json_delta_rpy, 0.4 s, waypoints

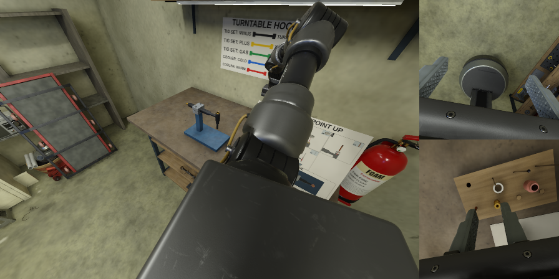R 72 -877 1009, -4 -15 -99, -97 25 0, 33. L 627 86 1104, 0 0 -100, 0 -100 0, 110. Base. Head -66 43. Camera 84 -76 1443, 30 -67 -68, -91 -41 0

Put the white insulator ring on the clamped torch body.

{"right": {"position": {"x": -23.6, "y": -5.8, "z": -79.8}, "rotation": {"roll": -0.3, "pitch": 0.1, "yaw": -1.4}}, "left": {"position": {"x": 0.0, "y": -0.2, "z": 0.0}}, "head": {"pan": 0.1, "tilt": 0.0}}
